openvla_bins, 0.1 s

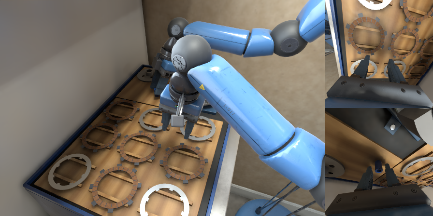R -22 -73 775, -34 82 46, 38 57 -73, 36. L 38 55 547, -7 69 72, -92 -33 22, 52. Base. Camera 476, -6 -77 -64

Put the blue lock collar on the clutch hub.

128 128 128 129 128 127 98 128 128 128 128 128 128 140 128 128 128
